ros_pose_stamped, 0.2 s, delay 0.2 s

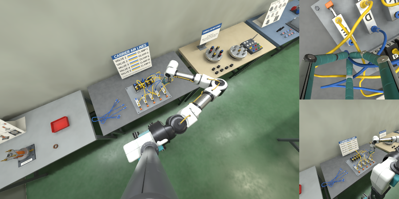R 469 -451 152, 10 7 -99, 86 49 12, 3, tips 0 -9 199, 6 3 200, -6 4 200. Base. Head -28 69. Camera 24 -38 1139, 32 -16 -93, -46 -89 0
pose: {position: {x: 0.4693, y: -0.4508, z: 0.1520}, orientation: {x: 0.502, y: 0.862, z: 0.055, w: 0.028}}
gripper: {position: 0.0025}
thumb: {thumb_x: 0.0000, thumb_y: -0.0092, thumb_z: 0.1993}
index: {index_x: 0.0055, index_y: 0.0034, index_z: 0.2000}
middle: {middle_x: -0.0058, middle_y: 0.0044, middle_z: 0.2001}
base: {forward: 0.0000, left: 0.0000, turn_left: 0.000}
head: {pan: -0.482, tilt: 1.200}

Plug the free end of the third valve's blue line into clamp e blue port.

pose: {position: {x: 0.4803, y: -0.4320, z: 0.1384}, orientation: {x: 0.502, y: 0.862, z: 0.056, w: 0.030}}
gripper: {position: 0.0099}
thumb: {thumb_x: 0.0000, thumb_y: 0.0049, thumb_z: 0.1943}
index: {index_x: -0.0126, index_y: -0.0075, index_z: 0.1918}
middle: {middle_x: 0.0122, middle_y: -0.0067, middle_z: 0.1920}
base: {forward: 0.0001, left: 0.0000, turn_left: 0.000}
